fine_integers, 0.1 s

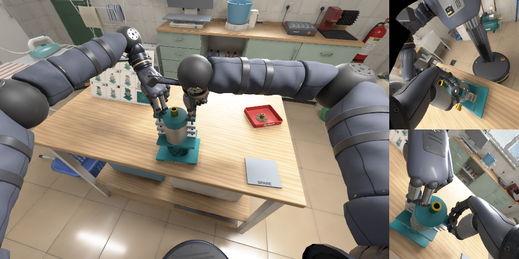R 525 -41 237, 0 1 -100, 99 -16 0, 17, tips 15 30 124, 24 61 125, 6 64 124, -10 43 56, -22 42 51. L 555 78 236, 0 -2 -100, 81 59 -1, 18, tips 14 -30 124, 25 -62 125, 6 -64 125, -10 -43 56, -22 -42 51. Base. Head -6 48. Camera 129 -8 586, 67 -7 -74, -11 -99 0
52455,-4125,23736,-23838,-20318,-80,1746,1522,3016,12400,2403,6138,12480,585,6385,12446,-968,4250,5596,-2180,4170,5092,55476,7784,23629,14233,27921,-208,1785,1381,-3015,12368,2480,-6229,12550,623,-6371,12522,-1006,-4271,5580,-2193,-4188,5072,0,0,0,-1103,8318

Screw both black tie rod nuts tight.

52377,-4227,23775,-26784,-16358,9,321,1622,4111,12051,2250,5686,12329,585,5832,12246,-980,4217,5597,-2146,4171,5084,55408,7910,23641,18475,25388,-71,398,1488,-3764,12219,2437,-5778,12449,622,-5967,12422,-1019,-4292,5556,-2138,-4143,5105,-6,1,-1,-1096,8316
